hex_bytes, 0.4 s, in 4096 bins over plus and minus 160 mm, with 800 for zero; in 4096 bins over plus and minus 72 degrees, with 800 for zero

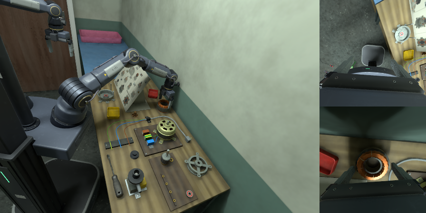R 167 713 978, 0 100 -1, 56 -1 -83, 110. L -511 440 950, 0 100 0, 100 0 -8, 110. Base. Camera 780, 11 61 78, 98 -18 0

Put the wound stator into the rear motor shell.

7FE7FD86F800800800000800800800800800800000800800800
